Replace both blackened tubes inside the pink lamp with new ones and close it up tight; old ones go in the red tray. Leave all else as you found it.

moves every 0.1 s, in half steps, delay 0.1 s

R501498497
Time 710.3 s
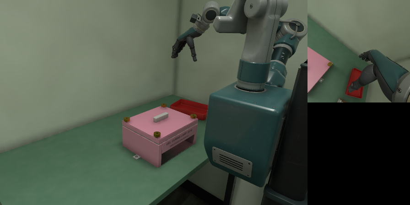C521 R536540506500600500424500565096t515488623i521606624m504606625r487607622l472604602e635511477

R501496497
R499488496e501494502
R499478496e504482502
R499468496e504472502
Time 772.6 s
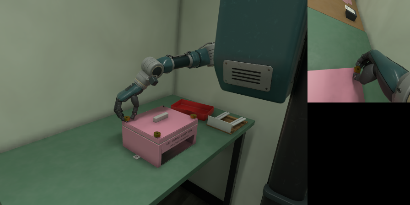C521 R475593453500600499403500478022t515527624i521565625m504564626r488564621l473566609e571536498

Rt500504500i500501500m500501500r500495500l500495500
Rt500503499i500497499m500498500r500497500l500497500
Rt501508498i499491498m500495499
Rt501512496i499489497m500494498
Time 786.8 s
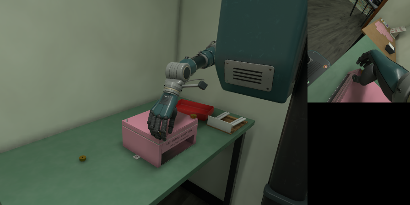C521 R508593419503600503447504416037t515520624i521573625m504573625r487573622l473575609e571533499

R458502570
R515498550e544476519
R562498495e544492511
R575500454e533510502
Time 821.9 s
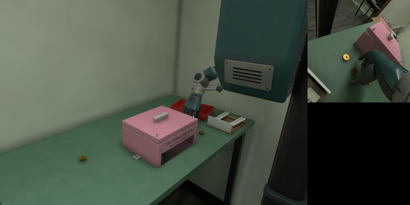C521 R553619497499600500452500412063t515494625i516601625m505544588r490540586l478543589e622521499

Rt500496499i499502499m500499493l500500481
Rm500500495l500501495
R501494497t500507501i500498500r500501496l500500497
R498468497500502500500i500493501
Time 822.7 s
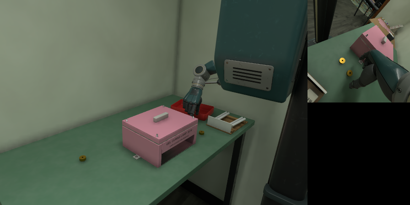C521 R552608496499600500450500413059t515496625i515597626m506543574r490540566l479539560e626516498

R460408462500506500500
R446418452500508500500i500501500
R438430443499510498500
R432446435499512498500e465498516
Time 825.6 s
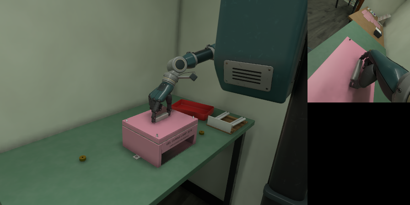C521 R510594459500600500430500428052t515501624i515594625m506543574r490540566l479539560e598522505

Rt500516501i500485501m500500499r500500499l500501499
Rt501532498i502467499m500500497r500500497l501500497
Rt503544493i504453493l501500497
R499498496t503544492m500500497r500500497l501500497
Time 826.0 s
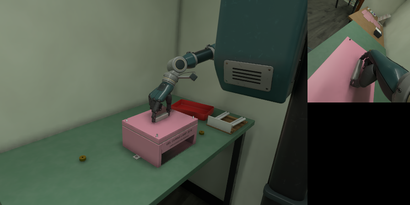C521 R510594459500600500430500428049t515504625i515592626m506543572r490540564l479539558e598522505

R499486496i504455492m500500497r500500497l501500497
R499474496m500500497r500500497
R499466498m500500497r500500497l500500498
R501466497
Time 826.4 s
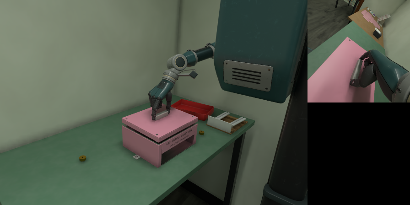C521 R510590459500600500430500428049t515504625i515592626m506543568r490540560l479539554e598521505

R501460497m500500497r500501497l500501498
R499456498
R492448513m500500497
R484442533t502544491m500501498r499501499l500501499
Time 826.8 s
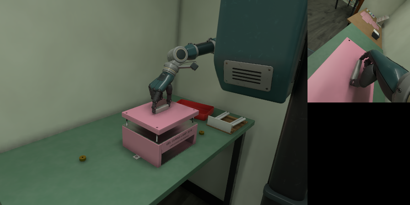C521 R509581460500600500430500428049t516504625i515592626m506543565r491541558l479540552e600517505

R476444557
R467446576e489474505
R462454586m500501499r500501499l500501499
R461466589
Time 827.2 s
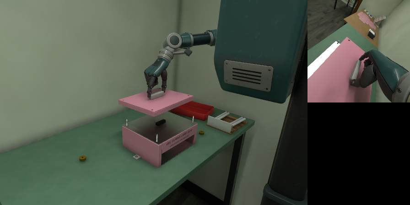C521 R503569476500600499430500428049t515504625i515592626m506545563r490541557l478541551e597513506

R460482592
R459494593
R461514589
R463534585503500501500e447514497
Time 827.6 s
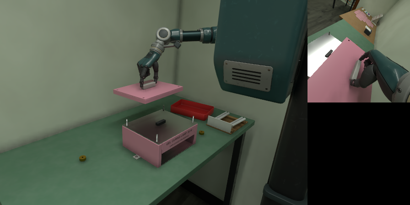C521 R494569496500600499430499428050t515504625i515592626m506545563r490542556l478542551e589514506

R469554576e449522493
R473570564e447532490
R479586548e451542485
R486594536e452546482
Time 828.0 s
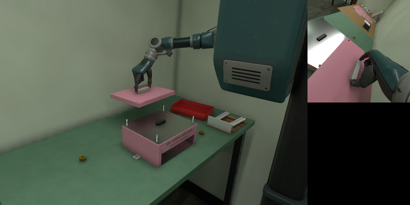C521 R488584511500600499431499428050t515504625i515592626m506545563r490542556l478542551e578521504

R491598523e452550479
R495600513e456550474
R496598505e457550471
R500590500e458548470
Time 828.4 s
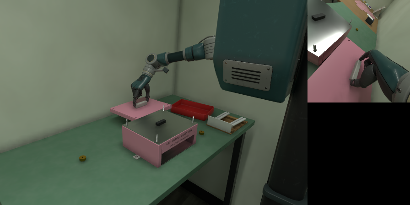C521 R487603516500600499430499428050t515504625i515592626m506545563r490542556l478542551e570529501

R501568497e466538475
R501546497e471526478
R501530497
R502520496
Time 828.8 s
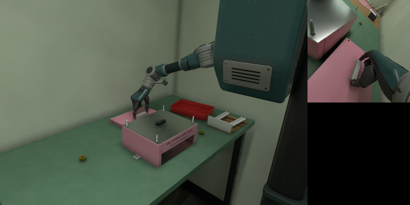C521 R486618516500600499430499428050t515504625i515592626m506545563r490542556l478542551e563538495

R505514497
hold
hold
R502508496
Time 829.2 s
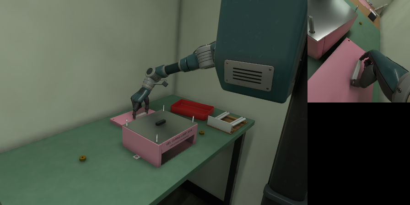C521 R486618516499600499430499428049t514504624i515592626m506545563r490542556l478542551e562538494

R504506495
R505504497
hold
hold
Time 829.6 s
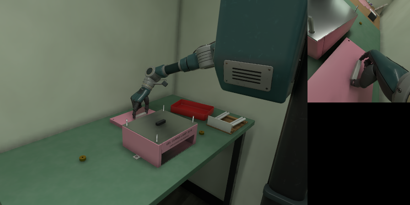C521 R486618516499600499430499428049t514504624i515592626m506545563r490542556l478542551e562538495

R504506495
Rt503534496i502465497r500501499
Rt501512500i501488501r500501500
R504504495t500499500i500501500r500499500
Rt500499500i500501500r500499500
R504502495t500499500i500502500
R502496496t500499500i500502500
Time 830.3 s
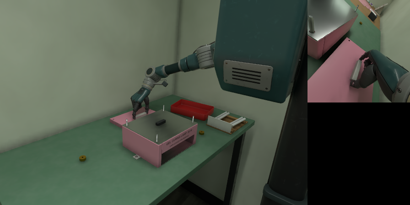C521 R486619516500600499430499428053t514501624i515595625m506545563r490542556l478542551e563538495

Rt500494500i500505500m500499502r500500502l500499501
R502488496t501492500i501506500m500499505r500499504
R502484496t501495500i501503500m500500506r500501505l500498505
R501478497i500499500m500500506r500499506l500499504
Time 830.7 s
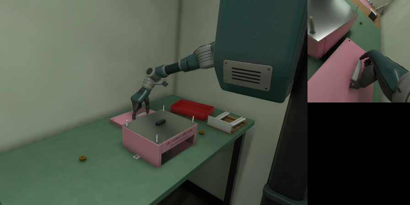C521 R487617516500600500430500428063t515495624i515601625m506544566r490541559l478541552e564537495

R501476497t500501500i500497500m500500506l501498504
R499474496m500499505r500498503l501499503
R503472493r500500502
R507458481r500500502l500500502
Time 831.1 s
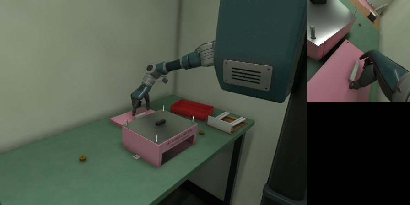C521 R486612516500600500430500428061t515495624i515598625m506544573r490540564l479539557e567535497

R513442462e548466525
R525436440l500500501
R533442420l500501501
R538450409
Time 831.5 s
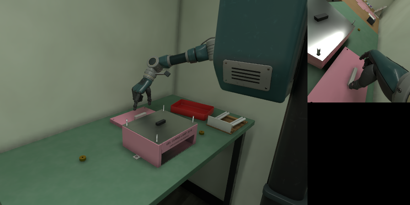C521 R490601507500600500430500428061t515495624i515598625m506543574r490540566l478539559e581527503

R537456405499500498500
R537462405e547472509
R538468402
R539474401
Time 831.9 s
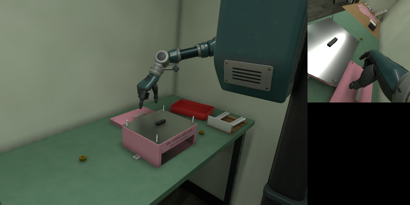C521 R498592487500600501430501428061t515495624i515598625m506543574r490540566l478539559e592521505

R539478401
R541486403
R538494409
R530510429e509500499
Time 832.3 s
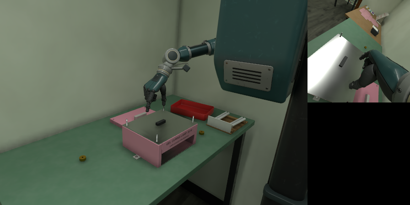C521 R507588466500600501430501428061t515495624i515598625m506543574r490540566l478539559e598520505

R519520453501500497500
R509514477
hold
hold
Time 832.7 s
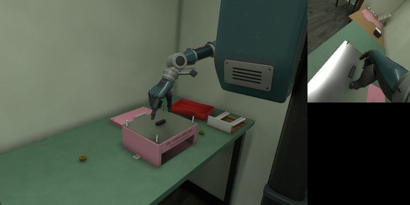C521 R510590458501600501430502428061t515495624i515598625m506544574r490540566l478539559e598520505

hold
R499506498499500503500t500506500i500494500
R497512499t500512500i500488500
R497514499t500506501i500495501
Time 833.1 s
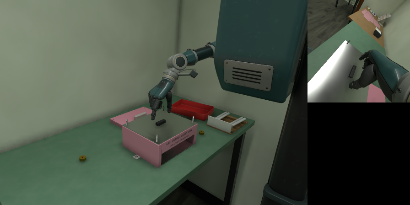C521 R510592459500600500430500428052t515501624i515592625m506544574r490540566l478539559e598521505

R499514498t501519500i501481500m500500498r500501498l501500498
R501516497498498501500t500503500i500497500m500500501r499500500l501500500
R501518497m500500501r500500501
R501524497t499496499i499505499
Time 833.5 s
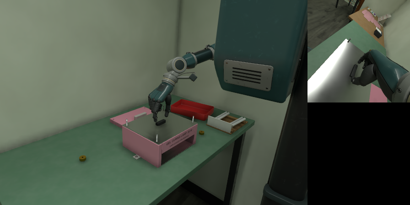C521 R510595459500600499431499428039t516510625i515584626m506543574r490540566l479539559e598523504

R501528497t500498500i500502500
R501520497
Ri500501500
hold
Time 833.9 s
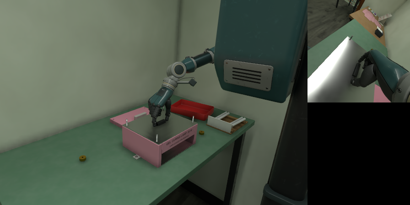C521 R510600459500600499431499428042t515507625i515586625m506544574r490540566l479539559e597525504

hold
Rt500503500i500495500
hold
Ri500495500
Rt500502500i500495500
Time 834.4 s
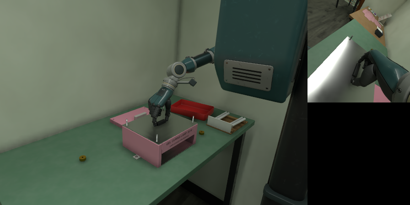C521 R510599459500600499431499428038t516510625i515582625m506544574r490540566l479539559e597525504

Rt500503500i500495500
Ri500495500
Rt500503500i499500500
Rt500504500i500501500
Rt500504500
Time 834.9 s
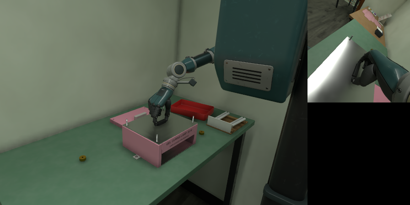C521 R510599459500600499431499428032t515514625i515578626m506544574r490540566l479539559e597525504

Rt500500499i501499500
Rt500508499i501490499m500500499r500500499l500500499
Rt501517497i502481496m500500497r500500497l500500497
Rt501524495i502475494
Rt501524495m500500497r500500497
R501492497t502525495i503476494m500500497r500500497l501500498
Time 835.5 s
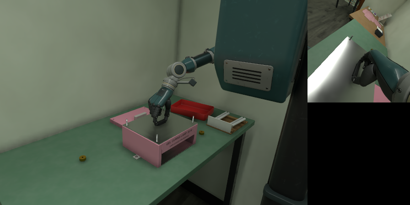C521 R510600459500600499431499428028t515516624i515575625m506544571r490540563l479539557e597525504

R501478497m500500497l501501498
R498468497m500500497r500500497l501501498
R499466496m500500497r500500497l500500498
R501462497
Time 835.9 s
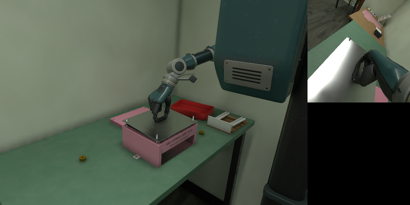C521 R510594459500600499431499428028t515516624i516575625m506544567r491540560l479540554e598523504

R501456497m500500497r499501497l500500498
R494454487
R483454475e480480506
R465456459m500501498r500501499l500501499
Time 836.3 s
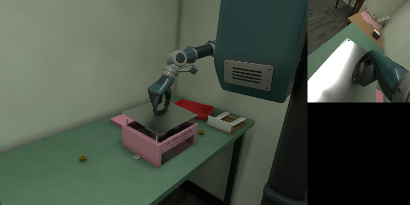C521 R508585457499600500431499428028t516516624i516575625m506544565r490541557l479540552e597519505

R449458438
R437462424
R434470419r500501499l500501499
R432480420
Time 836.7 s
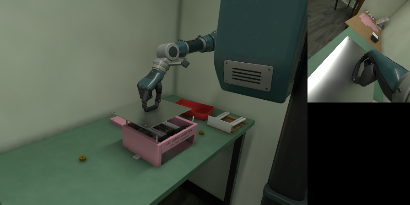C521 R495577442500600499431500428029t516516624i516575625m506545563r490542556l478541551e578519505

R434488419e401502478
R434496419
R432504420501500502500
R433516422
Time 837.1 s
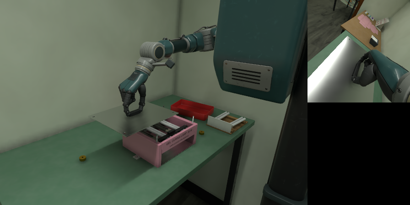C521 R480576425500600500431500428029t516516624i516575625m506545563r490542556l478542551e556521498

R436526423
R440538425
R443552430e435532443
R450566440e444534441
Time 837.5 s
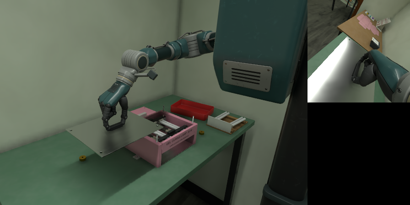C521 R467585410500600500431500428029t516516624i516575625m506545563r490542556l478542551e539527486

R455576448
R465586459
R473594467
R483598478
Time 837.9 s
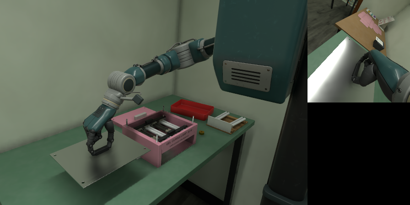C521 R458603400500600500431500428029t516516624i516575625m506545563r490542556l478542551e532537474

R488598486
R496584493
R499560498e499524477
R500538500
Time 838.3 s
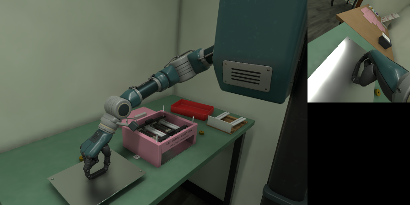C521 R456621399500600500431500428029t516516624i516575625m506545563r490542556l478542551e532546466

R502526499
R503516498
hold
hold
